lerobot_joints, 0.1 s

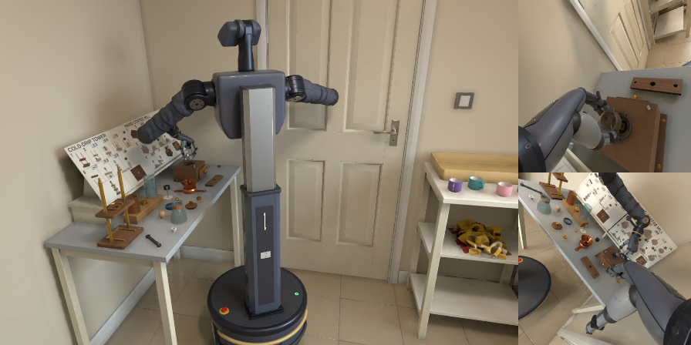R joints 61 60 -71 133 82 -58 -11, 359 -110 1047, 0 0 -100, 18 98 0, 96, tips 15 -12 123, 21 106 124, 4 106 125, -13 107 122, -28 104 102. L joints 37 44 -44 81 87 -68 -60, 526 238 897, -2 0 -100, -24 97 1, 38, tips 15 -19 124, 24 -72 125, 6 -71 125, -10 -43 55, -22 -42 51. Torso joints 805. Base. Camera -1477 403 1541, 89 -26 -36, -29 -96 -3
{"right_j1.pos": 60.7, "right_j2.pos": 59.7, "right_j3.pos": -71.0, "right_j4.pos": 132.9, "right_j5.pos": 81.7, "right_j6.pos": -58.3, "right_j7.pos": -11.4, "right_grip.pos": 100, "right_thumb_x.pos": 14.9, "right_thumb_y.pos": -12.0, "right_thumb_z.pos": 123.1, "right_index_x.pos": 21.1, "right_index_y.pos": 105.7, "right_index_z.pos": 124.2, "right_middle_x.pos": 4.0, "right_middle_y.pos": 106.3, "right_middle_z.pos": 125.3, "right_ring_x.pos": -12.5, "right_ring_y.pos": 106.7, "right_ring_z.pos": 121.6, "right_little_x.pos": -28.1, "right_little_y.pos": 104.4, "right_little_z.pos": 102.2, "left_j1.pos": 36.7, "left_j2.pos": 44.4, "left_j3.pos": -43.9, "left_j4.pos": 81.4, "left_j5.pos": 87.0, "left_j6.pos": -67.9, "left_j7.pos": -59.9, "left_grip.pos": 40, "left_thumb_x.pos": 15.3, "left_thumb_y.pos": -18.5, "left_thumb_z.pos": 124.3, "left_index_x.pos": 24.0, "left_index_y.pos": -72.2, "left_index_z.pos": 125.0, "left_middle_x.pos": 6.4, "left_middle_y.pos": -70.8, "left_middle_z.pos": 125.4, "left_ring_x.pos": -9.9, "left_ring_y.pos": -42.9, "left_ring_z.pos": 55.5, "left_little_x.pos": -22.0, "left_little_y.pos": -42.3, "left_little_z.pos": 50.7, "t1.pos": 805.4, "forward.pos": 0.0, "left.pos": 0.0, "turn_left.pos": 0.0}

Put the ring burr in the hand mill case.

{"right_j1.pos": 60.7, "right_j2.pos": 59.7, "right_j3.pos": -71.0, "right_j4.pos": 132.9, "right_j5.pos": 81.7, "right_j6.pos": -58.3, "right_j7.pos": -11.4, "right_grip.pos": 100, "right_thumb_x.pos": 14.9, "right_thumb_y.pos": -12.0, "right_thumb_z.pos": 123.1, "right_index_x.pos": 21.1, "right_index_y.pos": 105.6, "right_index_z.pos": 124.3, "right_middle_x.pos": 3.9, "right_middle_y.pos": 106.3, "right_middle_z.pos": 125.3, "right_ring_x.pos": -12.6, "right_ring_y.pos": 106.7, "right_ring_z.pos": 121.6, "right_little_x.pos": -28.2, "right_little_y.pos": 104.3, "right_little_z.pos": 102.2, "left_j1.pos": 35.9, "left_j2.pos": 44.5, "left_j3.pos": -44.0, "left_j4.pos": 80.9, "left_j5.pos": 87.6, "left_j6.pos": -68.1, "left_j7.pos": -61.9, "left_grip.pos": 24, "left_thumb_x.pos": 16.9, "left_thumb_y.pos": -36.4, "left_thumb_z.pos": 121.0, "left_index_x.pos": 22.9, "left_index_y.pos": -63.5, "left_index_z.pos": 123.2, "left_middle_x.pos": 6.1, "left_middle_y.pos": -61.9, "left_middle_z.pos": 122.4, "left_ring_x.pos": -10.1, "left_ring_y.pos": -42.8, "left_ring_z.pos": 55.6, "left_little_x.pos": -21.5, "left_little_y.pos": -41.9, "left_little_z.pos": 51.1, "t1.pos": 805.5, "forward.pos": 0.0, "left.pos": 0.0, "turn_left.pos": 0.0}
